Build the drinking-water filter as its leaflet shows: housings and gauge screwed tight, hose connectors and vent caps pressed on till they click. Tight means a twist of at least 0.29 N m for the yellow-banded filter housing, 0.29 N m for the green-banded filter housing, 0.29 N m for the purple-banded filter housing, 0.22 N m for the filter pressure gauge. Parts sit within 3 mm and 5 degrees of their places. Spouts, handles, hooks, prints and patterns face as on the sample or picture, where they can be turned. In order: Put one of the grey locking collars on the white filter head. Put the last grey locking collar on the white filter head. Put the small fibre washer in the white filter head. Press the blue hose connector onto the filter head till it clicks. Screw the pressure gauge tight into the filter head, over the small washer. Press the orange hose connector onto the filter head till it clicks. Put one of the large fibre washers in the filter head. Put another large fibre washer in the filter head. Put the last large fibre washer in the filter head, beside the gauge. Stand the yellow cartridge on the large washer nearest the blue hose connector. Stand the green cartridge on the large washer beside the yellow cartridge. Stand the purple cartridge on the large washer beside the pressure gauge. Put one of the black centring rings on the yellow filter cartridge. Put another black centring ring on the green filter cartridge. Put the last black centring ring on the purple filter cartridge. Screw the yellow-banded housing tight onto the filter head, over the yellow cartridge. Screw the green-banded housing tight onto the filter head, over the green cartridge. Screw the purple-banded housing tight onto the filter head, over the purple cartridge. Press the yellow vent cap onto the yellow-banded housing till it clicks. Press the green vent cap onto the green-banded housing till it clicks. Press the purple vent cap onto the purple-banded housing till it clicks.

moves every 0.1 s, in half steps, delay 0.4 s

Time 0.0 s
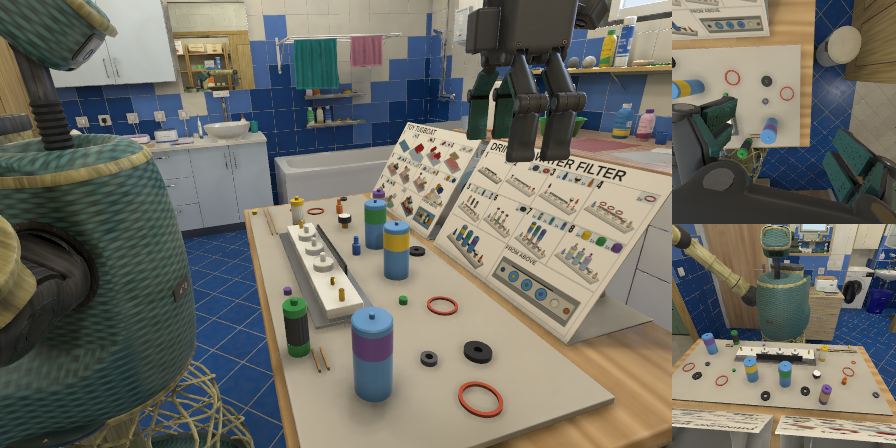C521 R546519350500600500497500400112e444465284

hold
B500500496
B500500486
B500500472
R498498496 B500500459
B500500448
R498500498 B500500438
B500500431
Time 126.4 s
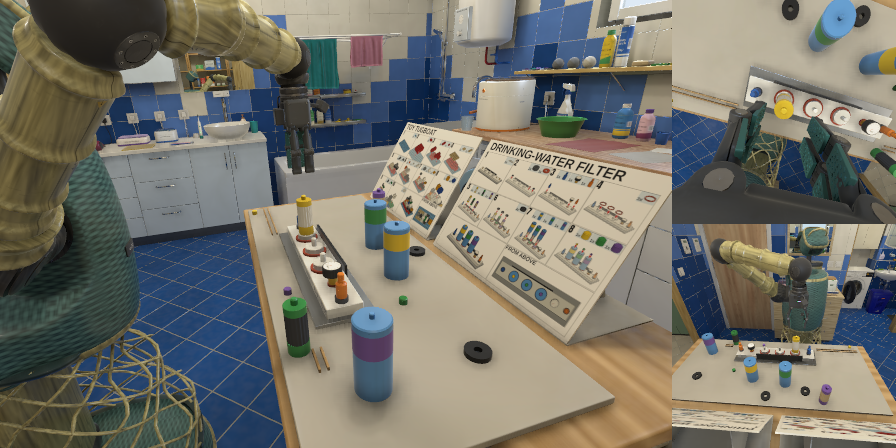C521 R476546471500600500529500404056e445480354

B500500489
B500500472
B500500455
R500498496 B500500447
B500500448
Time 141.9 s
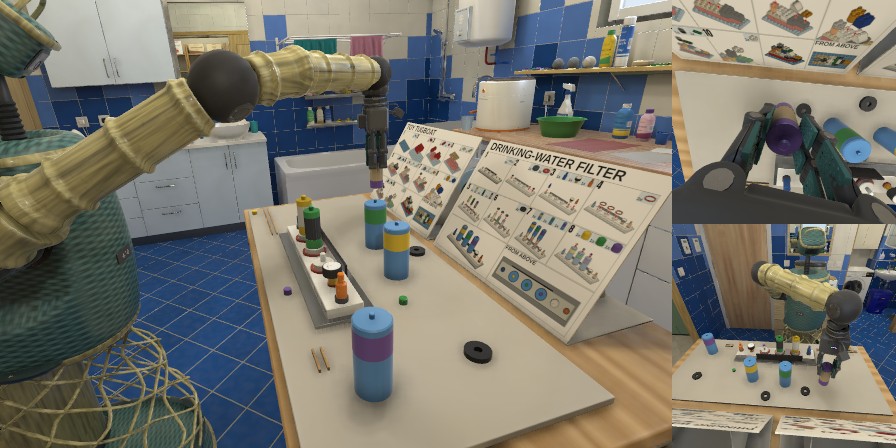C521 R524556512501600500510500400035e453499414

R451490374e465478371
R451490372e461484373
R451490372e455488374
R451494372e452494378
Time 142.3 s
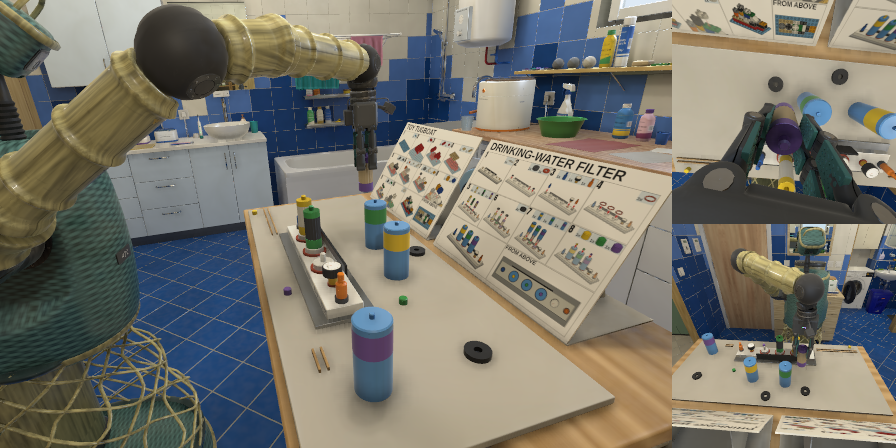C521 R515551486501600500510500400035e449489384

R451502376e450502382
R457522390e457514396
R463542409e467522413
R476560440e484526443
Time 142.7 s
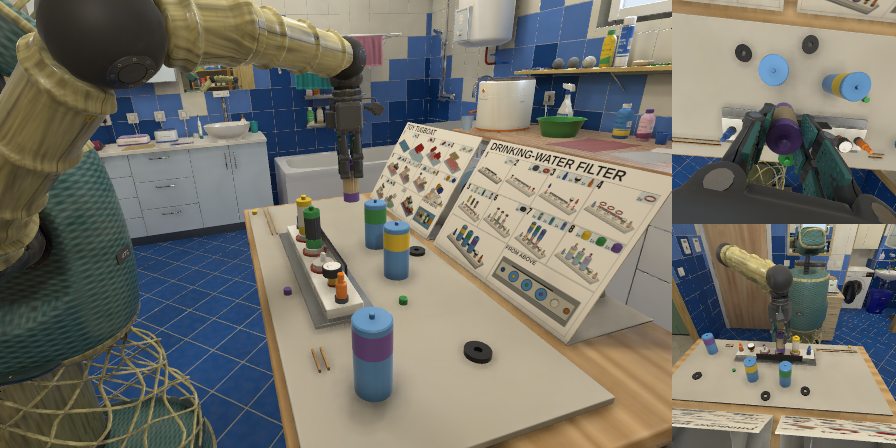C521 R504549459501600501510500400035e440485356

R489564469e499524470
R497552490e507518489
R498530500
R498512500
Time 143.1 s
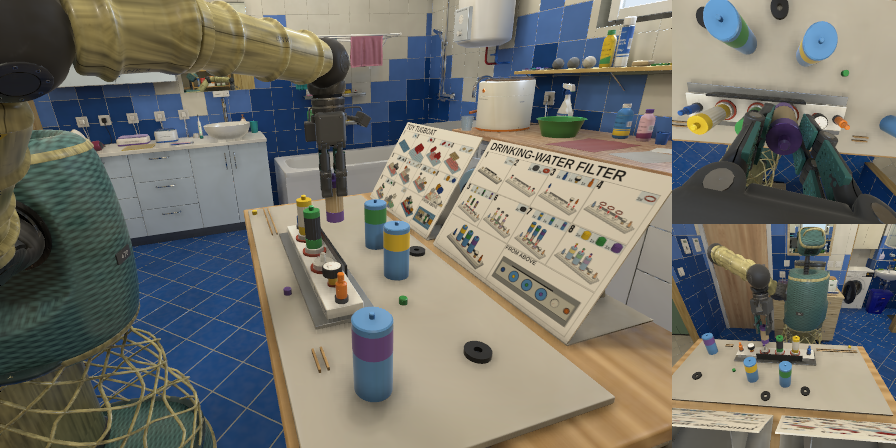C521 R495553435501600500510500400035e431487332

hold
hold
hold
hold
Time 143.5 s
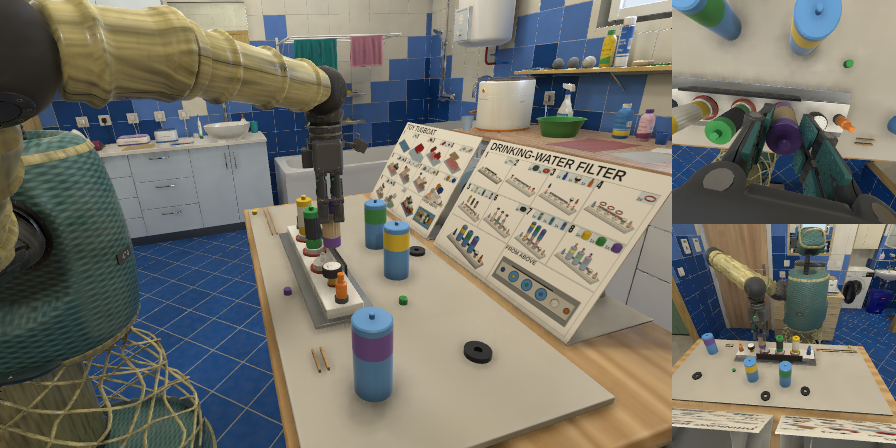C521 R494564431500600500510500400035e431491328

hold
R500500502
hold
R498500502
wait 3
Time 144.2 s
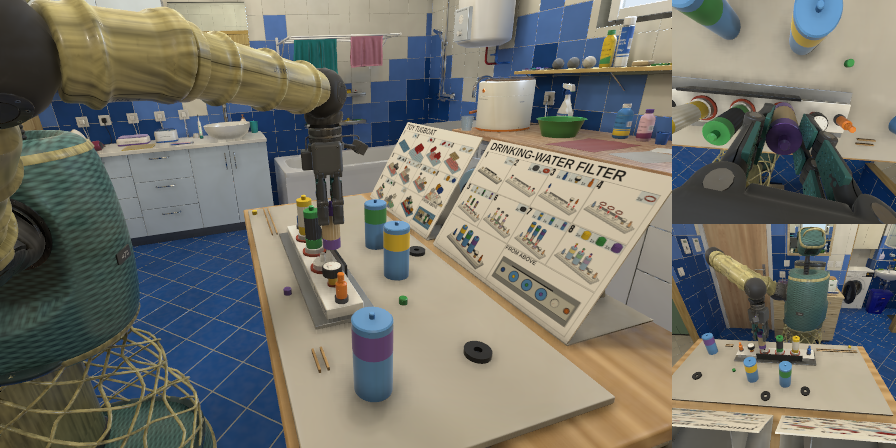C521 R494564431500600500510500400035e431491328

R490500501
R480502500
R474508499
R478512498
R486518499
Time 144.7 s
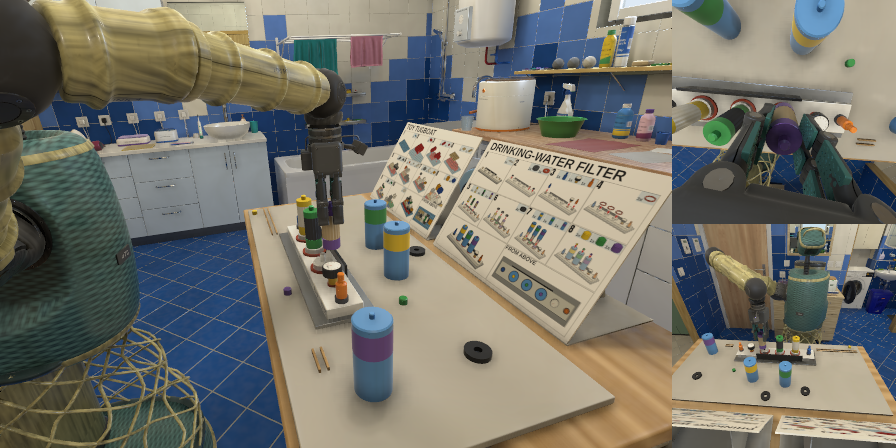C521 R494564431500600500510500400035e432491328

R496520500e508512495
R500522502
R500522500
R498520500
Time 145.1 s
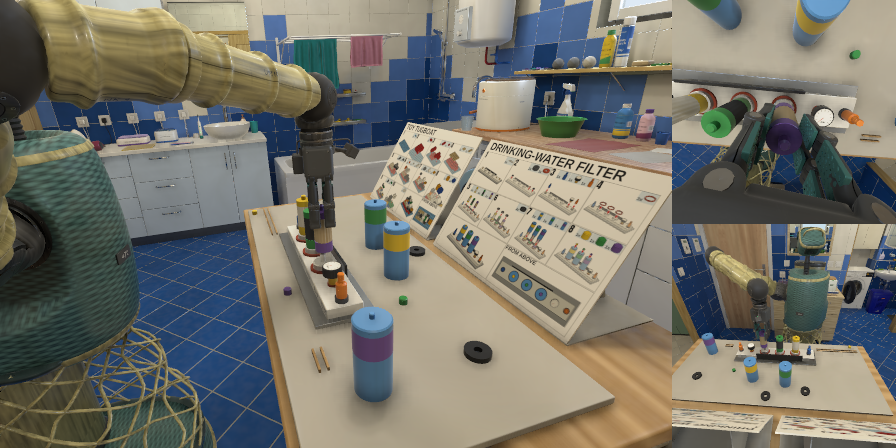C521 R489566431500600500510500400035e430490327

R498514502
R500508502
hold
hold
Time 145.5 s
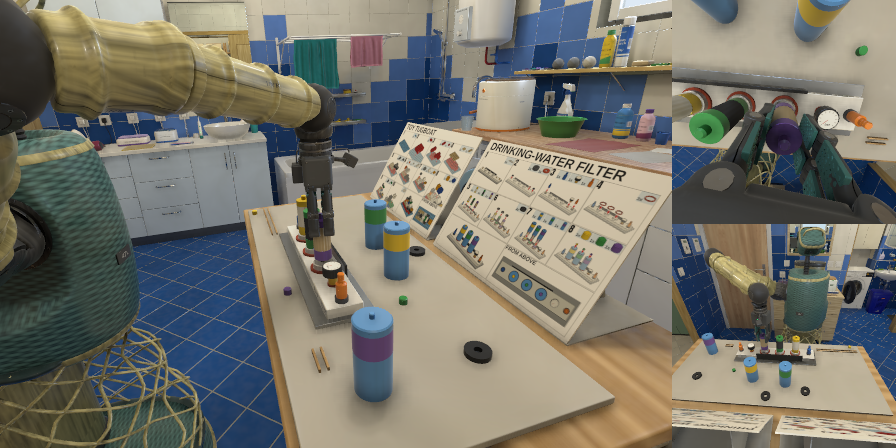C521 R489571431500600500510500400035e431492326

R500502500500500500525
hold
hold
hold
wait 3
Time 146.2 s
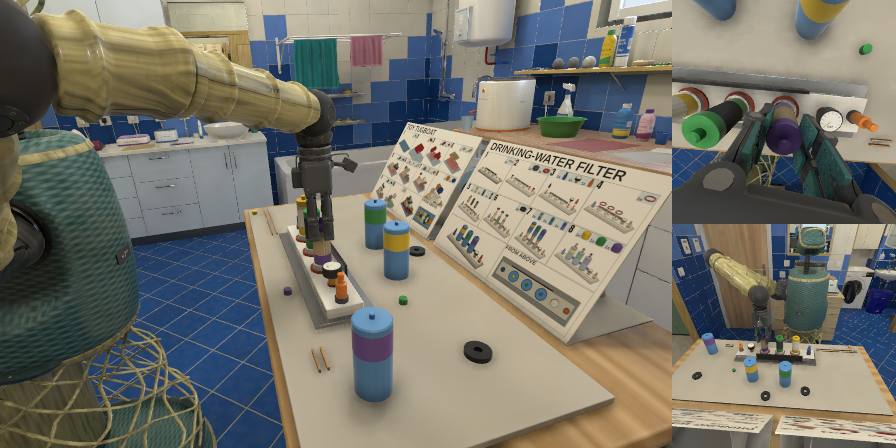C521 R488573431500600500510500400035e432493326

hold
hold
hold
R500486500
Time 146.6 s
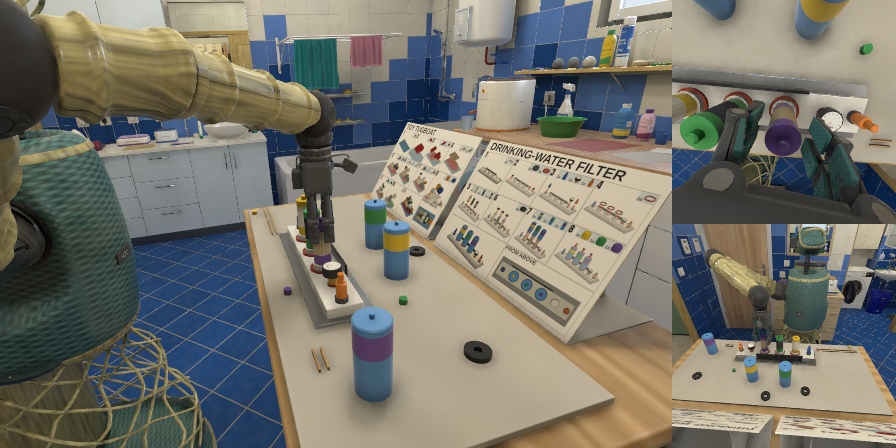C521 R489573431500600500510500400060e432493326

R500470500
R498448502e490488499
R498436504e488484501
R503442508e491482509
R510460517
R522482542
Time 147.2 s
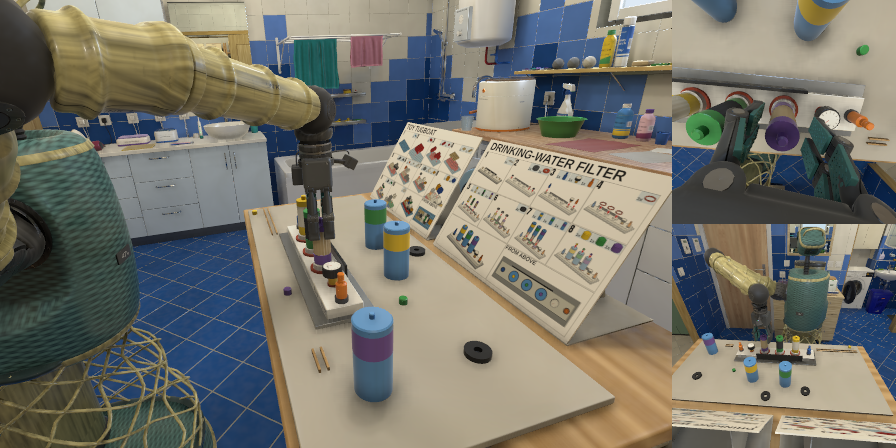C521 R489570430500600500510500400060e431491326

R537496569e539494566
R548506594e553500589
R555512607e555502605
R557516613e554508613
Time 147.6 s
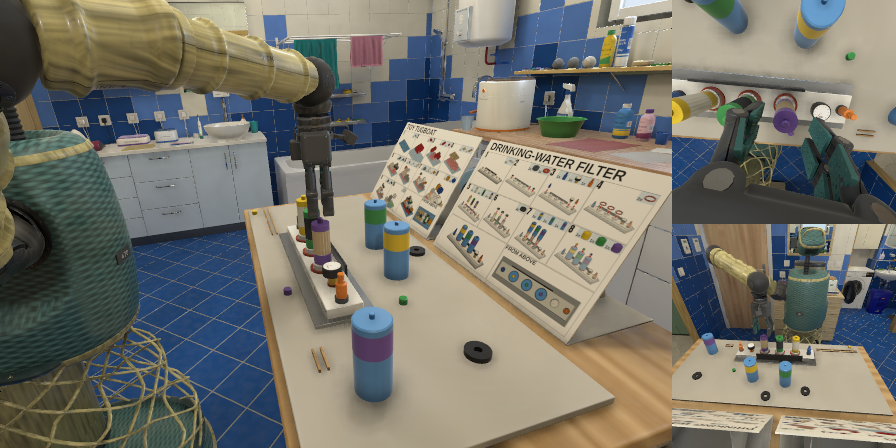C521 R489559432500600500510500400060e429488328

R560516615e552514615
R559516613e548518616
R559516613e542524616
R557518611e538530617
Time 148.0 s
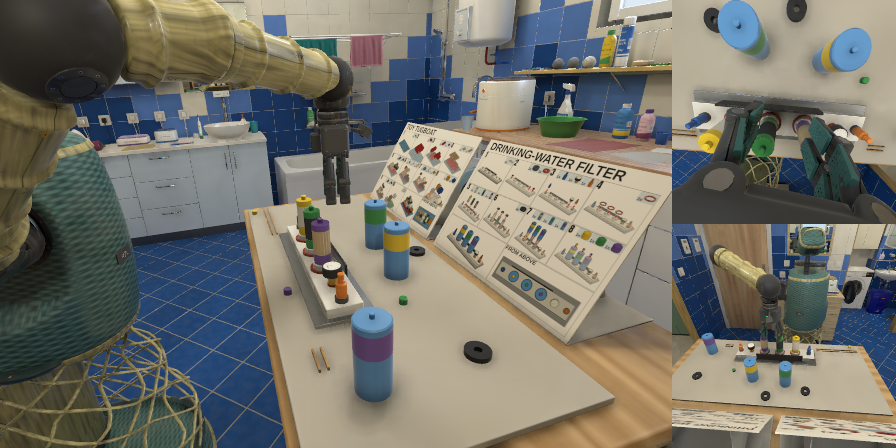C521 R499559451499600500510500400060e439487347

R555520607e532534615
R549522592e524534602
R540526574e518534583
R527536548e515530553
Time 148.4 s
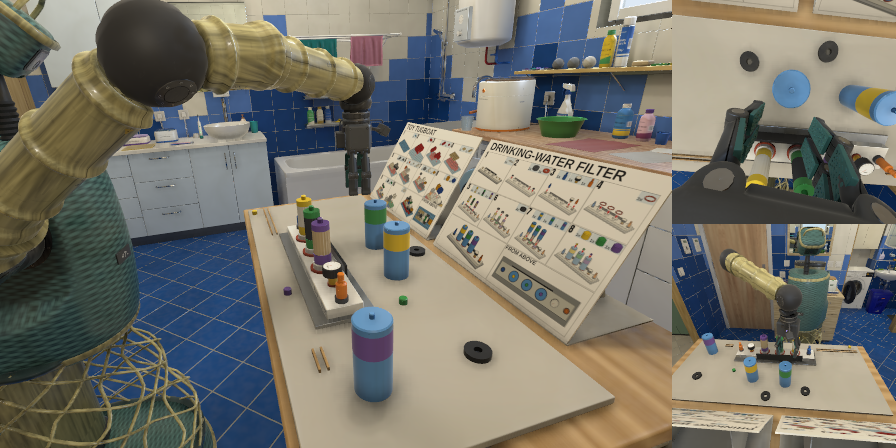C521 R511563475499600499510500400060e450491372

R515552525e515528525
R507572507e515530505
R500588502e518534496
R500586500e518534498
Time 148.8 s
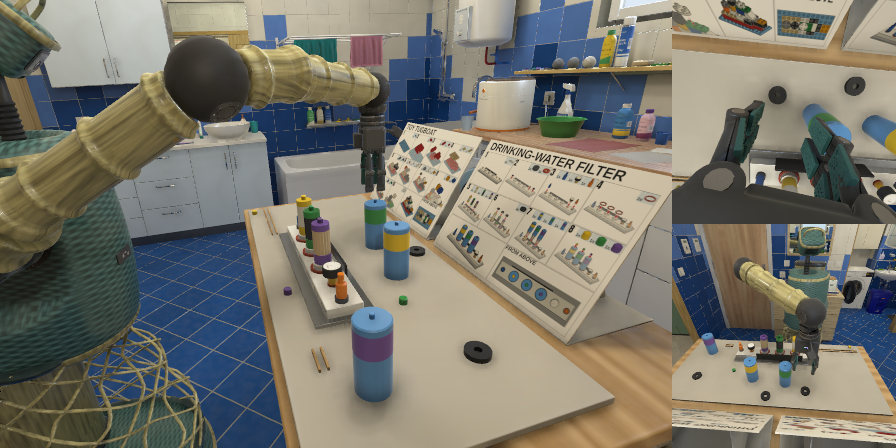C521 R522567495499600499510500400060e455499395

R500570500e514528499
R500546500e508520499
R500528498
R498512500
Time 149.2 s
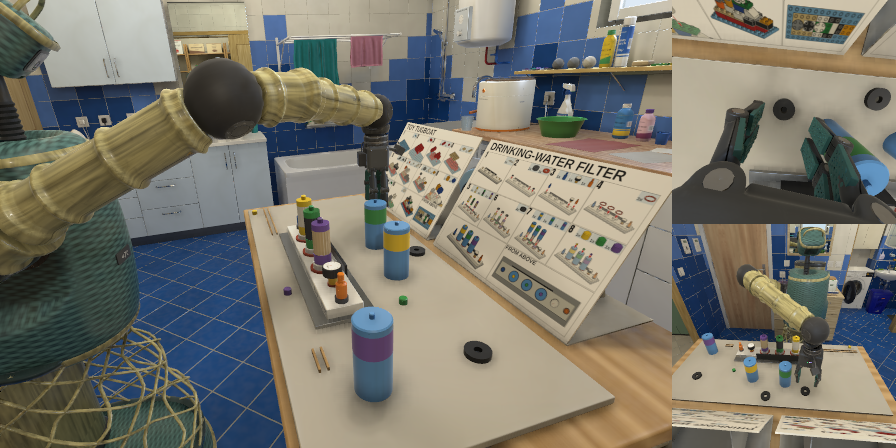C521 R523582499500600500510500400060e459506398

hold
R500498500
hold
hold
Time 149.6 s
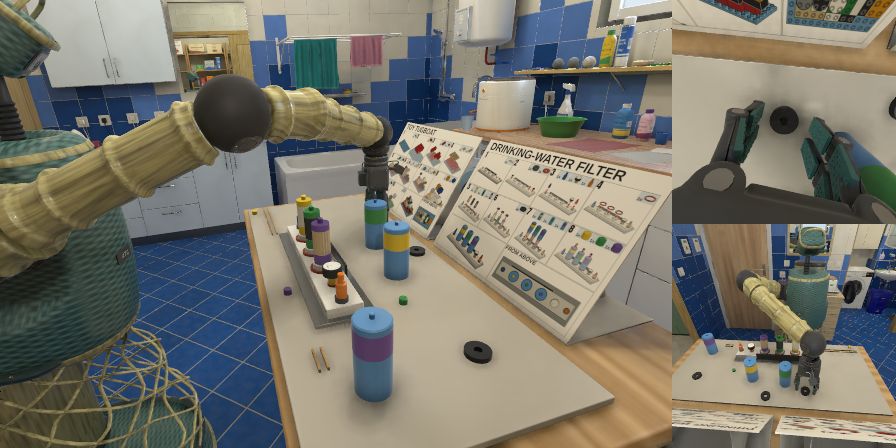C521 R524594499500600500510500400060e461511398

hold
R498512500
R500524500
R500526500
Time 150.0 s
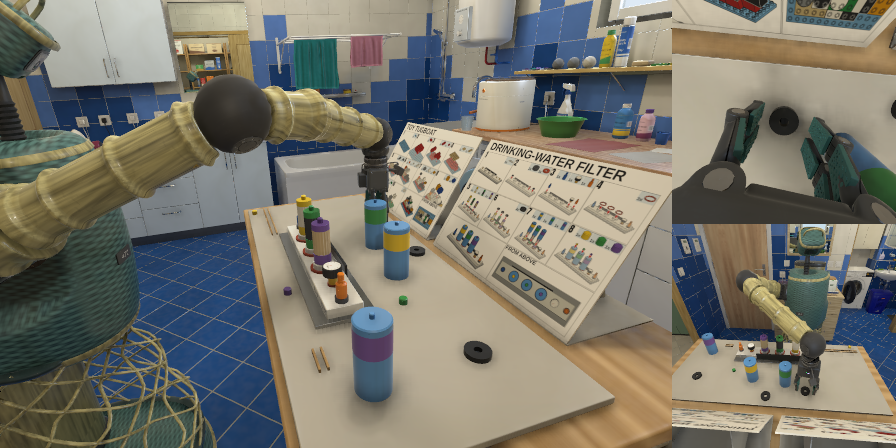C521 R524594499500600500510500400060e461511398

R500520502
R498510500
R500504500
hold
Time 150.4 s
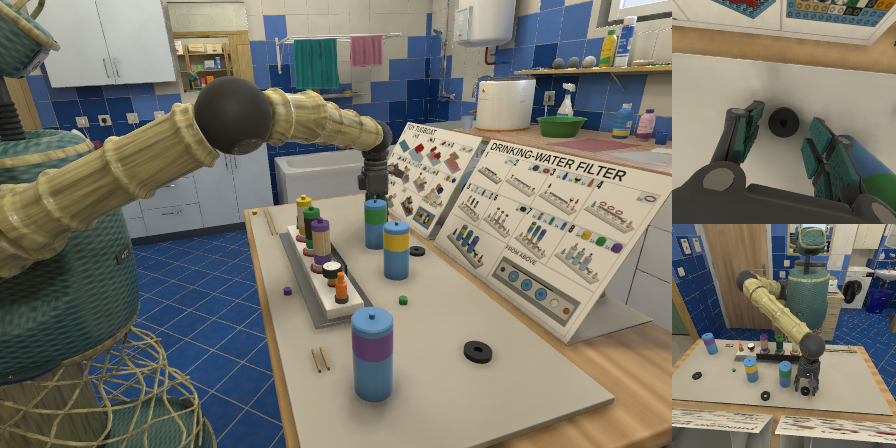C521 R523597499500600500510500400060e461512398

hold
R498500500500500500476
hold
hold
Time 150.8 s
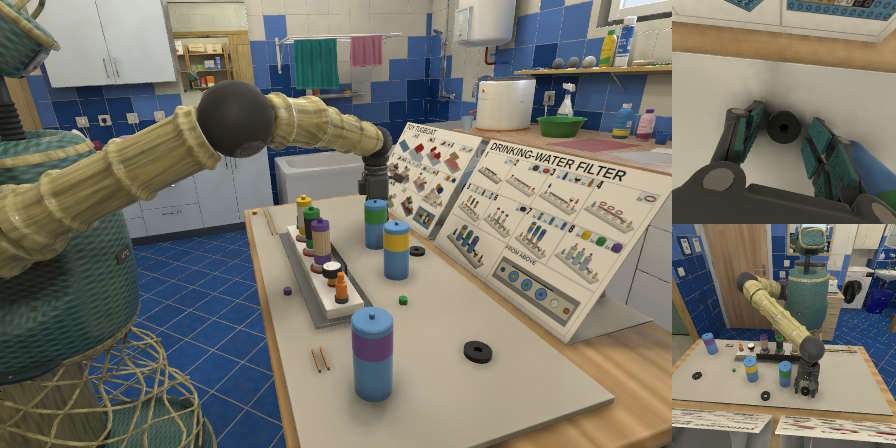C521 R524599499500600500510500400060e462513399

hold
hold
hold
R500488500
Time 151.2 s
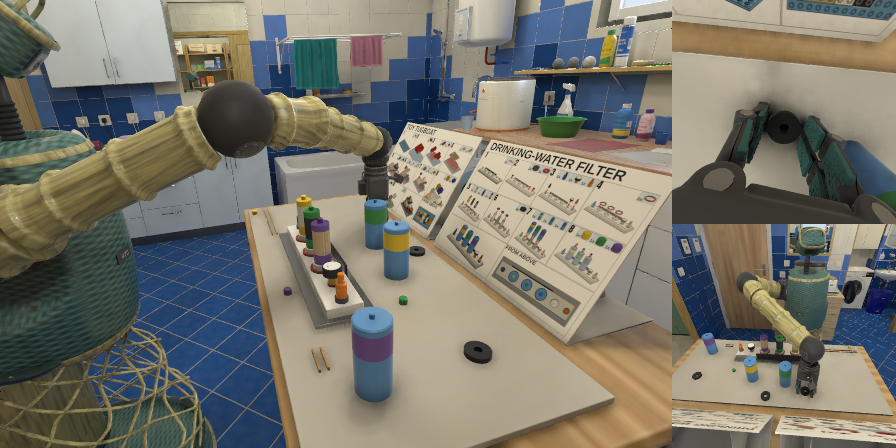C521 R523600499500600500510500400039e462513399

R500470500e498492496
R500444500e494482497
R500424500e488470499
R498410502e484464502
R494410499e482462498
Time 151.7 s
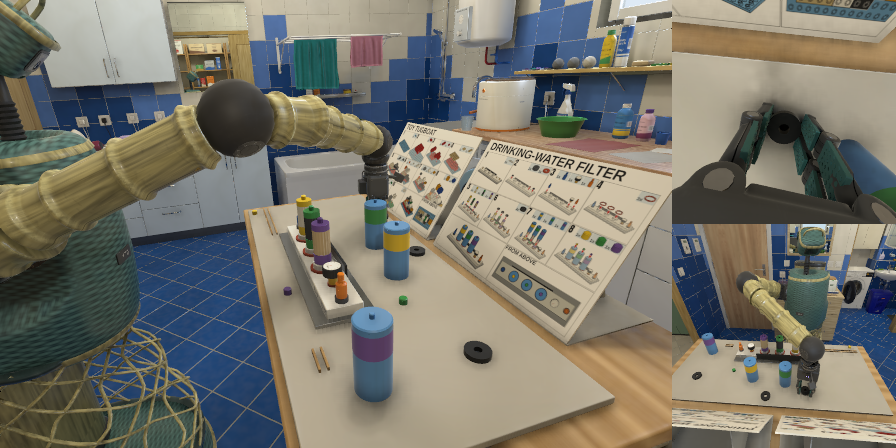C521 R523598499500600500510500400039e461512399

R479420488e480458482
R457430474e476452460
R433440456e471446435
R414448444e466442419
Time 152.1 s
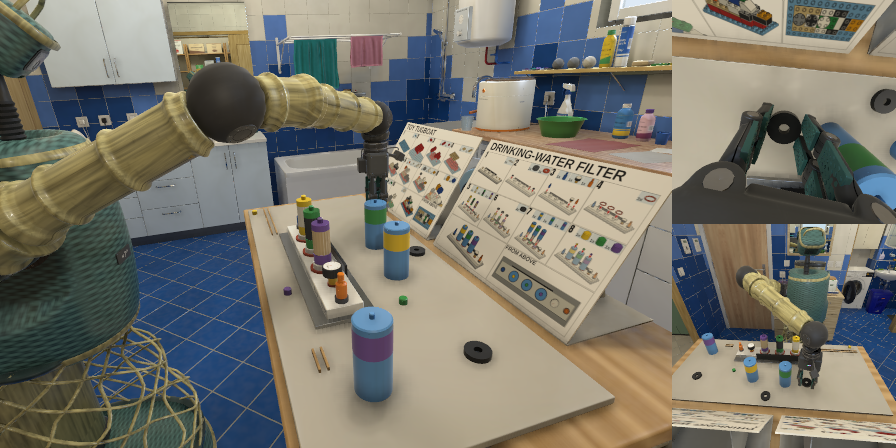C521 R523581499500600500510500400039e459507398

R403456439e461444411
R399462438e459452414
R406468443e460460420
R416474448e463468431
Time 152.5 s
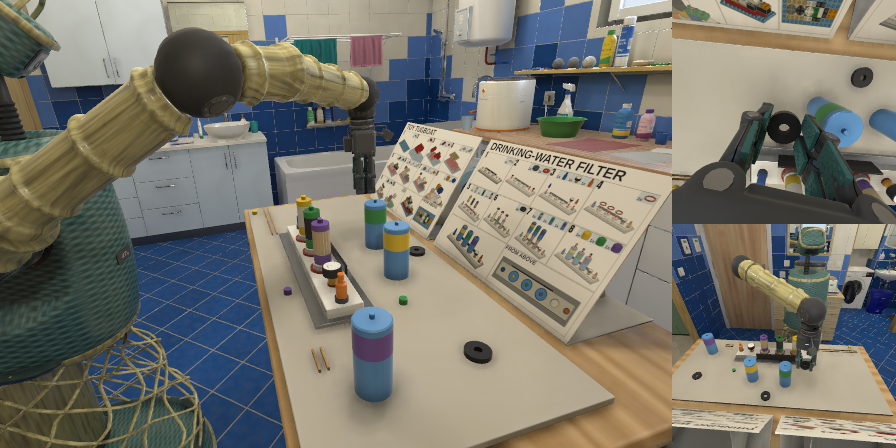C521 R513567492501600500509500400039e454496390

R429482457e468476445
R444492465e476484456
R466502477e487494473
R483508490
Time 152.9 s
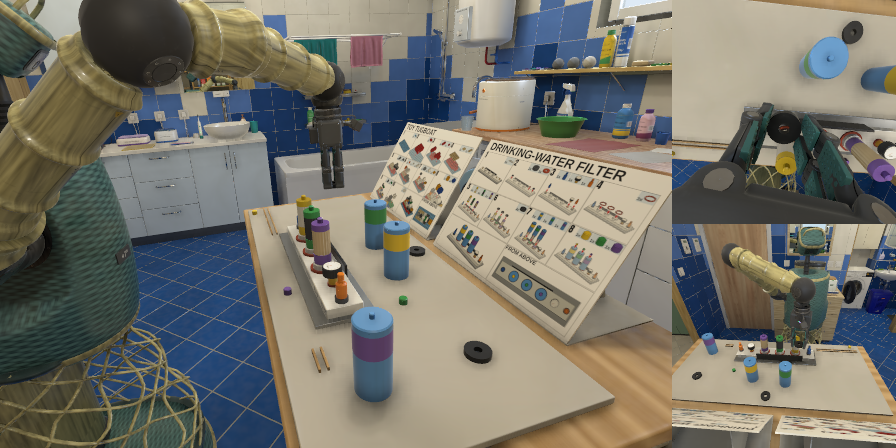C521 R492559479501600500510500400039e445485371

R494508497
hold
hold
hold
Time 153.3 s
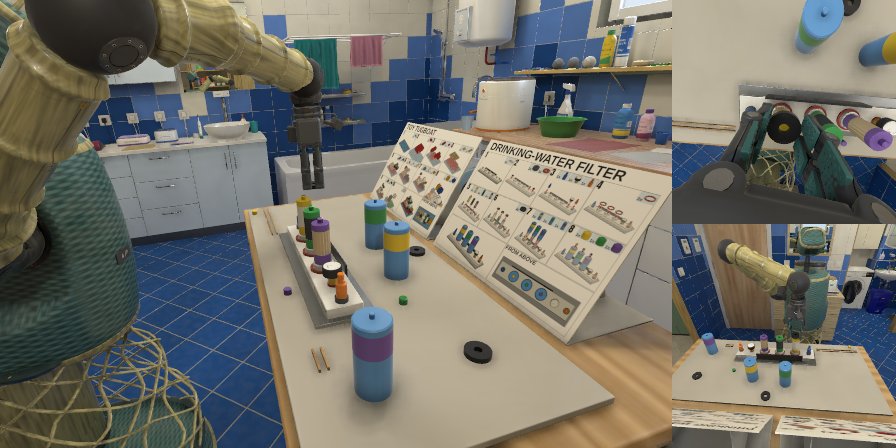C521 R482558472500600500510500400039e439481361

R488502501
R476504500
R472508499
R474514499
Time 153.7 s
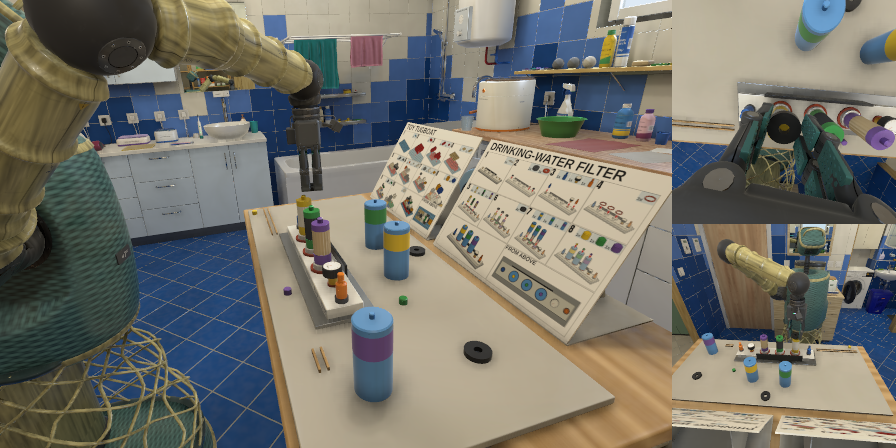C521 R482558472500600500509500400039e439481360

R484520500e504506496
R494522501
R500522500
R500518500
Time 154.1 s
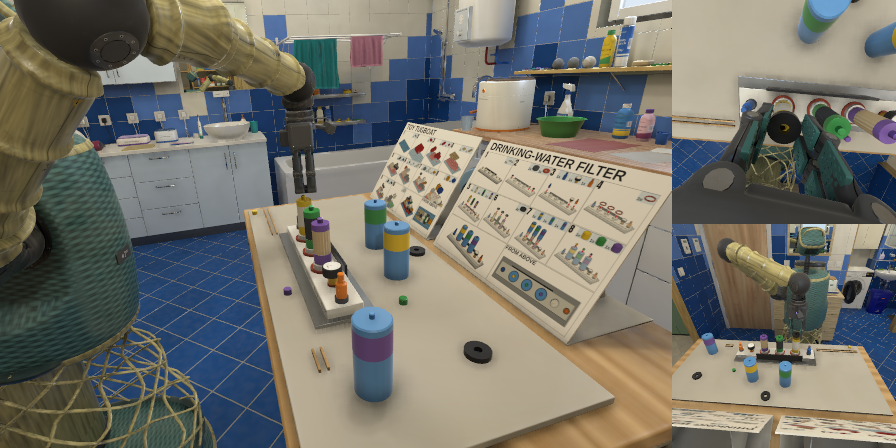C521 R477560472500600500509500400039e438480359

hold
R500502500
hold
hold
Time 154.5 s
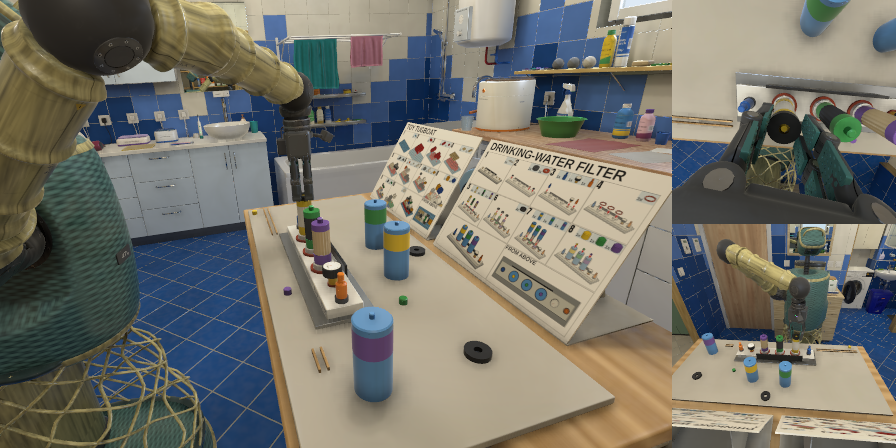C521 R476565471500600500509500400039e439481359

R500502502500500500521
hold
hold
hold
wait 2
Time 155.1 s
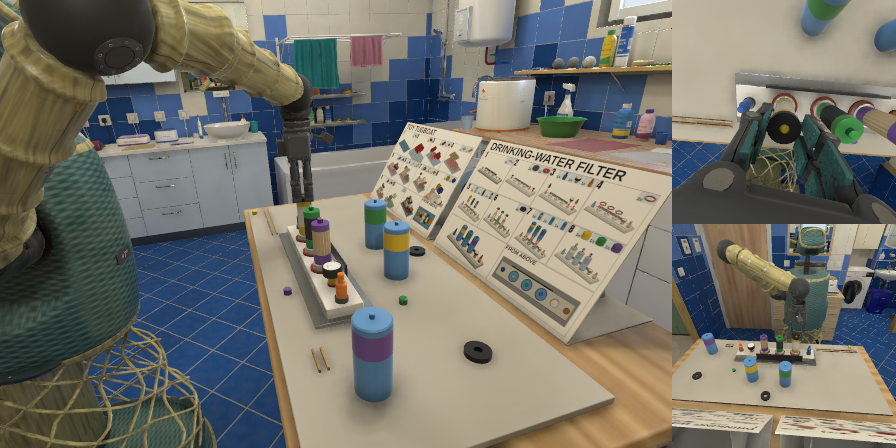C521 R476565472500600500509500400046e439481359

R500486500
R502472500
R512468497e498498496
R530474495e504506498
R563484488e512514503
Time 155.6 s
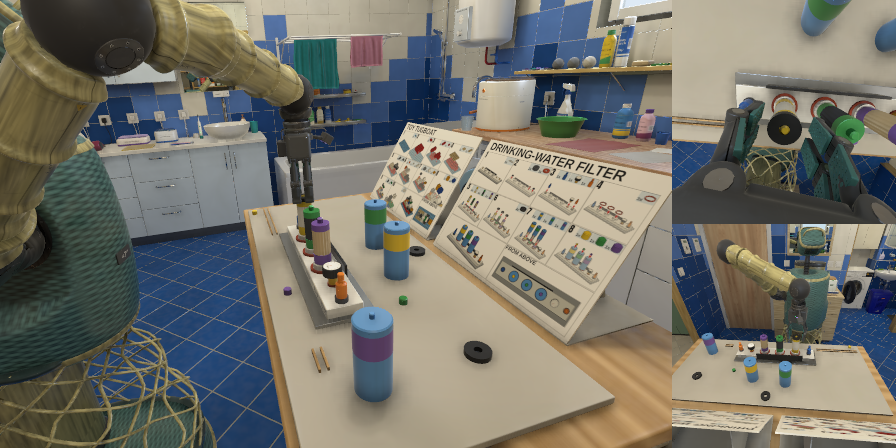C521 R476565472500600500510500400060e439481359

R593494483e523524508
R617502480e530532515
R628504477e534538521
R632504477e535540529
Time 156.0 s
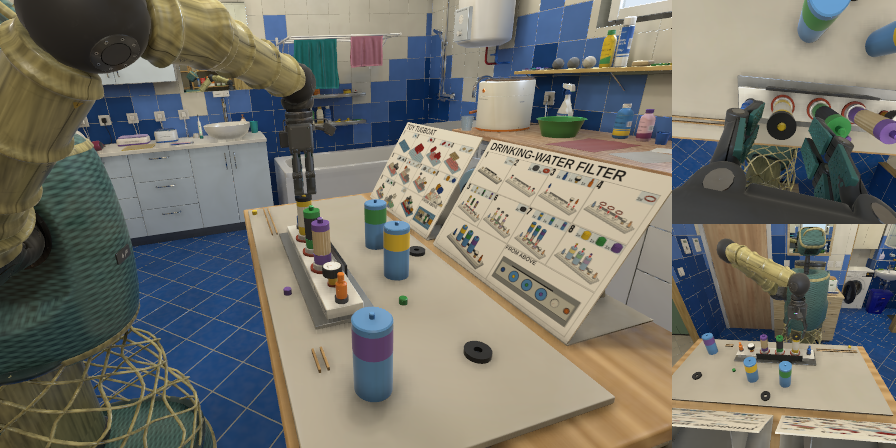C521 R479559471500600500510500400060e439481359

R632504477e536540535
R632510477e538544540
R629522479e539548544
R613550481e538554540
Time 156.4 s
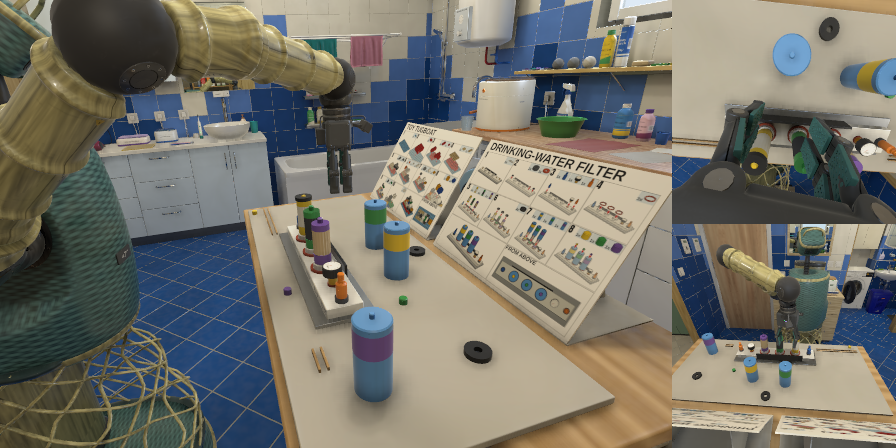C521 R503559467499600500510500400060e445488362

R591576485e537560532
R559598490e532558517
R532610495e525552506
R512600499e518542498
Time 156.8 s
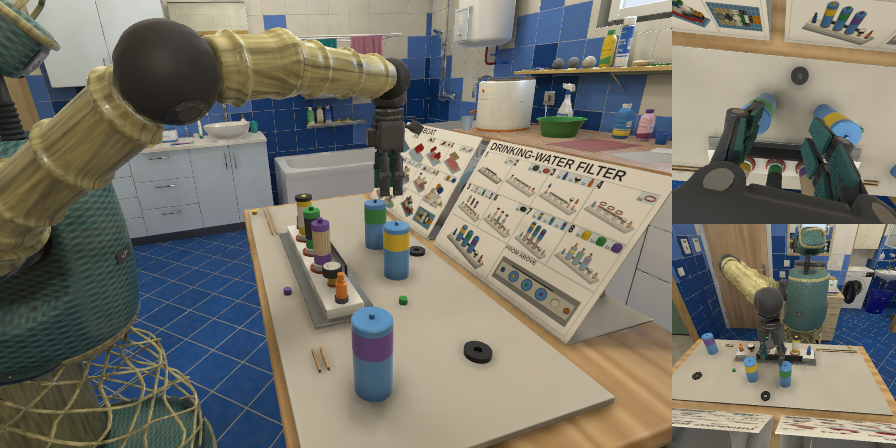C521 R531561462499600500510500400060e453497370

R502578502e514532497
R498552500e510520497
R498532500e504510498
R500514500e502506500
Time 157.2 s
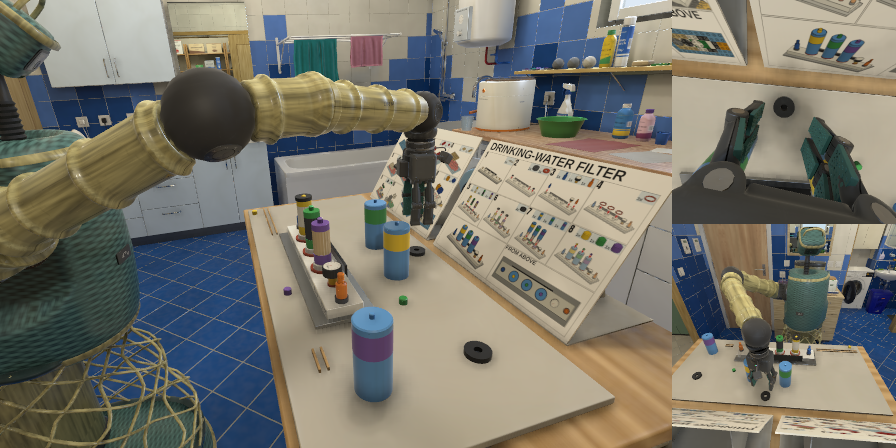C521 R545581460499600500510500400060e460510375

R500504502e502504500
hold
hold
R496512502
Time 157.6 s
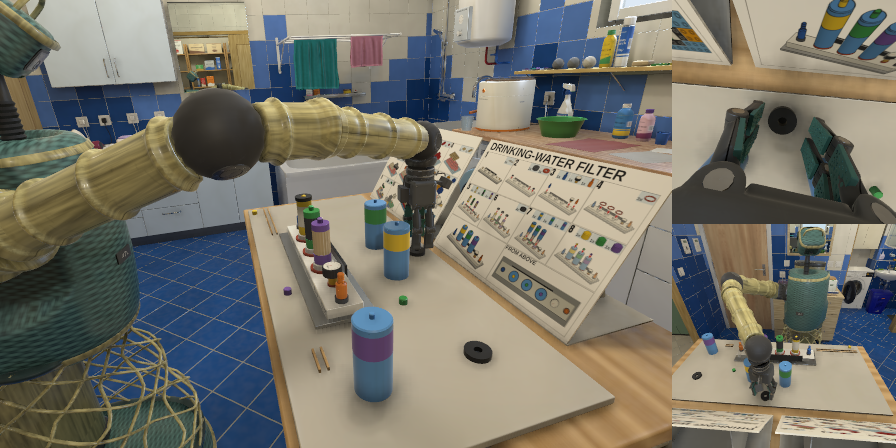C521 R545594460500600500510500400060e462515374

R494522503
R496524502
R498518500
R498512500
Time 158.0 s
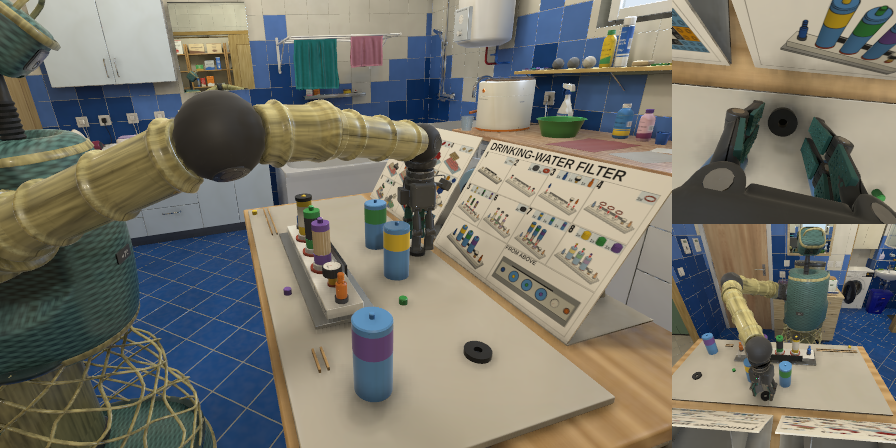C521 R545594460500600500510500400060e462516374

R500504500
hold
hold
R500500500500500500476
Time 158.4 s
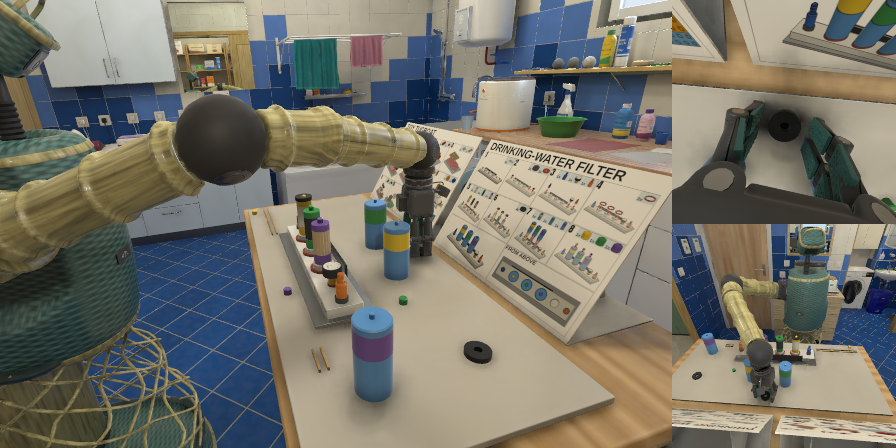C521 R545599460500600500510500400060e463517374

hold
hold
hold
hold
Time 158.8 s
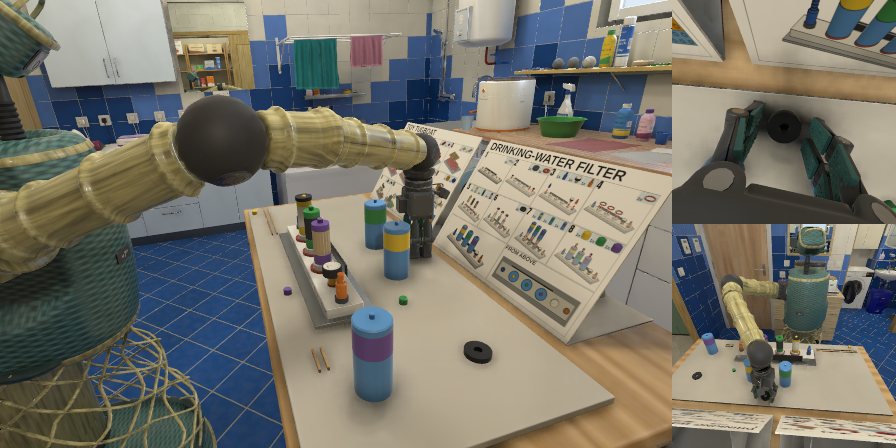C521 R545599460500600500510500400060e463517374

hold
R498484502
R498464502e496488500
R498432500e492476501
R500408500e486464503
R498392500e485458508
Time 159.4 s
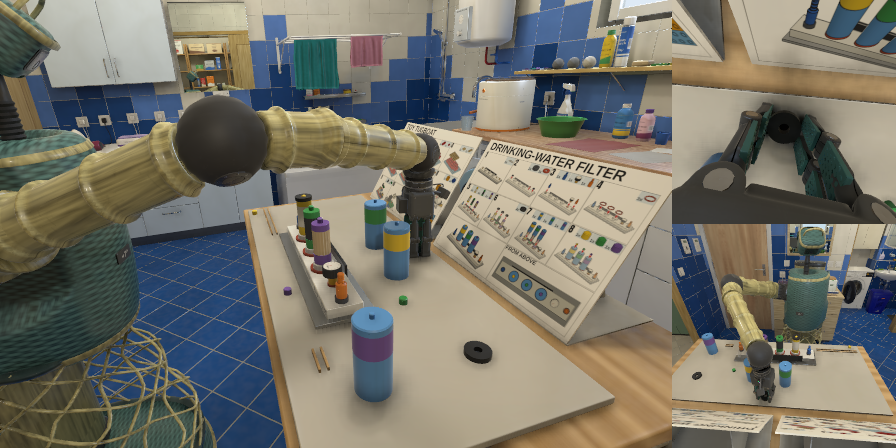C521 R545599460500600500510500400040e463517374

R494392501e480456506
R474406497e477454492
R447424493e471450471
R412444489e462446443
